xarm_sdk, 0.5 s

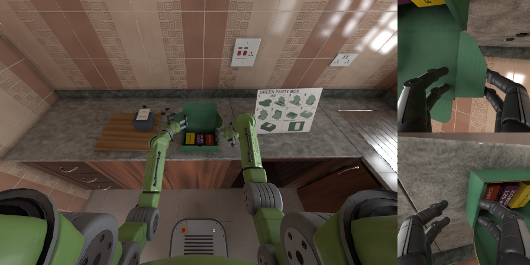R 592 -153 965, 34 23 -91, -8 97 22, 56, tips 18 -36 147, 18 36 146, -18 36 147, -18 -36 146. L 677 120 1048, 92 -28 -26, 27 96 -7, 60, tips 18 40 147, 18 -36 146, -18 -36 146, -18 36 147. Base. Head 0 52. Camera 105 2 1633, 62 0 -79, 0 -100 0
right.set_servo_cartesian([592.0, -152.9, 965.2, 166.7, 20.3, 179.9])
right.set_gripper_position(378)
right.move_thumb(18.4, -36.1, 146.8)
right.move_index(18.4, 36.0, 146.0)
right.move_middle(-18.4, 35.6, 146.6)
right.move_ring(-18.4, -35.8, 146.3)
left.set_servo_cartesian([677.2, 120.4, 1048.0, -164.2, 74.4, 179.5])
left.set_gripper_position(405)
left.move_thumb(18.0, 40.3, 146.8)
left.move_index(18.4, -35.8, 146.3)
left.move_middle(-18.4, -35.6, 146.3)
left.move_ring(-18.4, 35.8, 146.6)
base.move(0.0, 0.0, 0.0)
head.move(0.1, 51.9)

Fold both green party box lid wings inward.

right.set_servo_cartesian([591.8, -153.4, 956.0, 167.9, 20.3, 180.1])
right.set_gripper_position(349)
right.move_thumb(18.4, -35.9, 146.8)
right.move_index(18.4, 31.7, 147.1)
right.move_middle(-18.4, 36.2, 147.1)
right.move_ring(-18.4, -35.7, 146.4)
left.set_servo_cartesian([659.9, 98.5, 1042.8, -186.9, 74.3, 180.2])
left.set_gripper_position(158)
left.move_thumb(18.2, 28.7, 145.0)
left.move_index(18.4, -24.5, 144.1)
left.move_middle(-18.4, -24.4, 144.1)
left.move_ring(-18.4, 24.5, 144.4)
base.move(0.1, -0.1, 0.0)
